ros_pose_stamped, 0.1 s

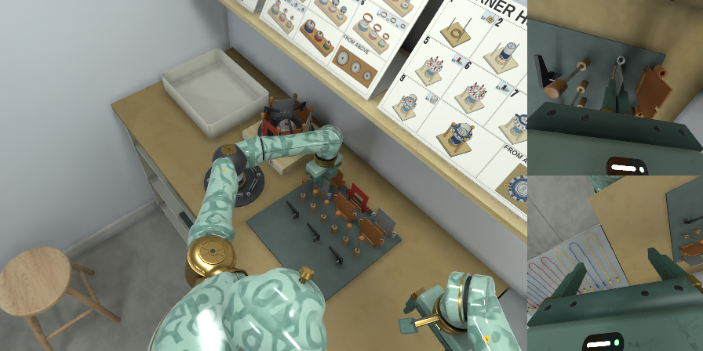R 402 -89 323, 0 0 -100, 0 100 0, 110. L 519 467 69, 0 0 -100, 98 19 0, 2. Base. Camera 21 -150 1169, 25 53 -81, 90 -45 -1
right_pose: {position: {x: 0.4019, y: -0.0886, z: 0.3229}, orientation: {x: 0.000, y: -1.000, z: 0.000, w: 0.002}}
right_gripper: {position: 0.1100}
left_pose: {position: {x: 0.5194, y: 0.4665, z: 0.0691}, orientation: {x: 0.638, y: 0.770, z: -0.001, w: 0.002}}
left_gripper: {position: 0.0017}
base: {forward: 0.0000, left: 0.0000, turn_left: 0.000}

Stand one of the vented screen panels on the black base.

right_pose: {position: {x: 0.4018, y: -0.0887, z: 0.3230}, orientation: {x: 0.000, y: -1.000, z: 0.000, w: 0.002}}
left_pose: {position: {x: 0.5190, y: 0.4671, z: 0.0759}, orientation: {x: 0.638, y: 0.770, z: 0.000, w: 0.002}}
left_gripper: {position: 0.0000}
base: {forward: 0.0001, left: -0.0001, turn_left: 0.000}
